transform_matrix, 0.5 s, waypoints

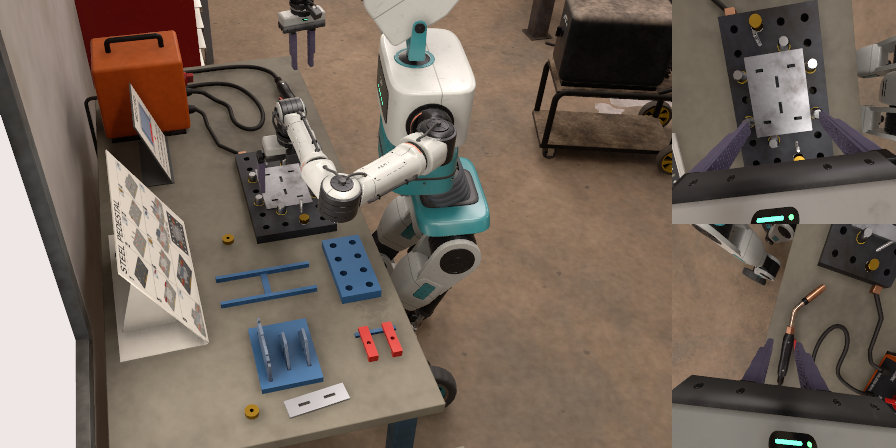R 338 -345 178, 0 0 -100, 95 33 0, 40. L 393 107 82, 4 -19 -98, -98 -19 0, 128. Base. Camera 401 1651 1308, -6 -75 -66, -100 7 2
right matrix: -0.326 0.945 -0.003 0.338 0.945 0.326 0.002 -0.345 0.003 -0.002 -1.000 0.178; gripper: 0.040
left matrix: 0.186 -0.982 0.036 0.393 -0.963 -0.189 -0.190 0.107 0.194 0.001 -0.981 0.082; gripper: 0.128
base: 0.000 0.000 0.000

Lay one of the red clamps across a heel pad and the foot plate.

right matrix: -0.326 0.945 -0.002 0.338 0.945 0.326 0.001 -0.345 0.002 -0.001 -1.000 0.179
left matrix: 0.188 -0.982 0.022 0.338 -0.974 -0.189 -0.126 0.290 0.128 0.002 -0.992 0.094
